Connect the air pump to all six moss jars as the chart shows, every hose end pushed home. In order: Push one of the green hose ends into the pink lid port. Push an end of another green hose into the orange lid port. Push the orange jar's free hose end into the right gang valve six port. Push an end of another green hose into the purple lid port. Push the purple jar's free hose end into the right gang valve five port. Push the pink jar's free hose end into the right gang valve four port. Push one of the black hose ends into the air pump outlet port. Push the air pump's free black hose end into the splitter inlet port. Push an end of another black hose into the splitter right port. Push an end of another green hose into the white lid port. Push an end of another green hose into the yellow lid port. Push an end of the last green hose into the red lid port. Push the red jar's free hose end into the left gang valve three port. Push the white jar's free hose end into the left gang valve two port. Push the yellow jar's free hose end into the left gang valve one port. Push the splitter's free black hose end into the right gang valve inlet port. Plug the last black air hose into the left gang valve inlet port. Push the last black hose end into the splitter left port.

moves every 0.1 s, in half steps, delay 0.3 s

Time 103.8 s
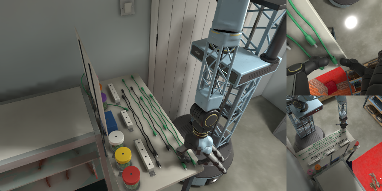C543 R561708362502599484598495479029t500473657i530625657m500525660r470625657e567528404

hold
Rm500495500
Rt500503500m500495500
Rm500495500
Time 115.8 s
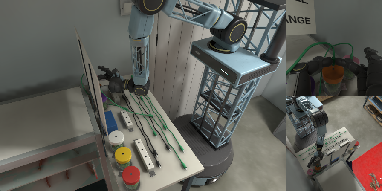C543 R434677469403509524524500597005t500483657i530597676m500512660r470594676e504556447

hold
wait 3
R497506501499500504500
R497510503498500506500
R499512502
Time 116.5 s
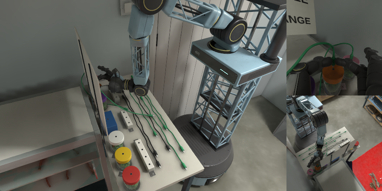C543 R434677469403509524524500597005t500483657i530597676m500512660r470594676e504555447

R500510500
R500508500
R500510500
R500510500
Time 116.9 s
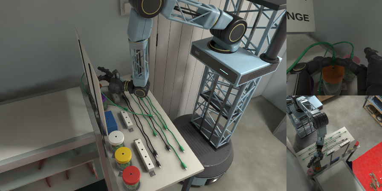C543 R433679469403507524524501597005t500483657i530597676m500512660r470594676e503559446

R500508500t500514492m500474480
R500506500
hold
hold
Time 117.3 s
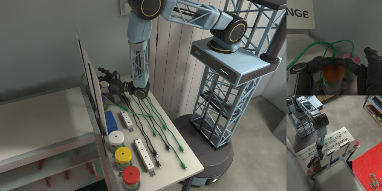C543 R433681470403506524524501597005t500483657i530597676m500512660r470594676e502560446

R501508498
R501512498
R503514499
R503516499
R503520499
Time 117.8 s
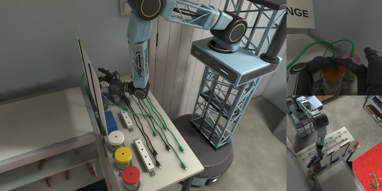C543 R433681470403506524524501597005t500483657i530597676m500512660r470594676e502561446

R503520499
R503516499
R503516499t500516490m500475482
R503516499501500498500
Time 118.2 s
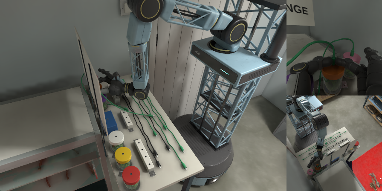C543 R434683470403506524524501597005t500483657i530597676m500512660r470594676e501563446

hold
hold
R503508499t500508495m500486492
R504500499t500499500m500499500
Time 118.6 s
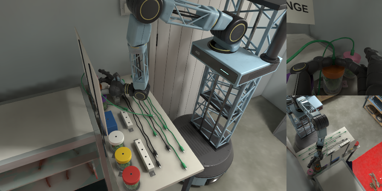C543 R434683470403505524524501597005t500483657i530597676m500512660r470594676e501564446

R505498497m500501500
R508494496t500499500
R523484487500502494500t500499500m500501500
R540476475499504483500t500498500m500502500
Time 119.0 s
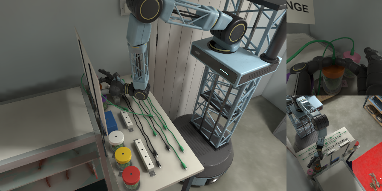C543 R434683469403506524524501597006t500483658i530597676m500512660r470594676e502563446

R556470460497506472500t500495500i500510494m500506500r500511494
R562472453496510461500t500492501i500516490m500509500r500517491
R562480447497512453500t500494501i500520487r500517490
R560488442494514447500t500497500i500516489r500516490
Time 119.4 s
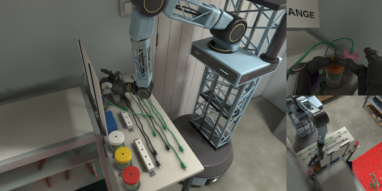C543 R440680466404514526526499597009t500481657i530597676m500514660r470595676e505557445

R556494439491516444500i500512491r500513490
R554498438490518442500i500507494r500510492e557412538
R553500442490516442500r500506495e535432560
R553504448487512445500i500502498r500504497e522448560
